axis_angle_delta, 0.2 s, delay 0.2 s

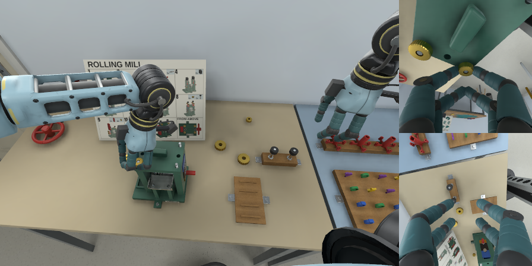R 331 -400 1129, 1 0 -100, -86 50 0, 36, tips 19 -26 131, 19 26 131, -19 26 131, -19 -26 131. L 416 75 1050, -9 43 -90, -98 -22 0, 17, tips 19 17 130, 19 -16 130, -19 -5 126, -19 4 126. Base. Camera 126 -22 1486, 60 -17 -78, -28 -96 0

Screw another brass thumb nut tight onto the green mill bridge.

right position: 0.0 0.0 0.0; rotation: -0.59 -0.81 0.05 0.1; gripper: 3.6; thumb: 0.0 0.0 0.0; index: 0.0 0.0 0.0; middle: 0.0 0.0 0.0; ring: 0.0 0.0 0.0
left position: 0.3 -0.1 0.2; rotation: 0.01 0.01 -1.00 10.5; gripper: 0.1; thumb: 0.0 -3.4 -2.1; index: 0.0 4.7 -3.9; middle: 0.0 3.4 -2.9; ring: 0.0 -3.3 -2.9
base: 0.0 0.0 0.0
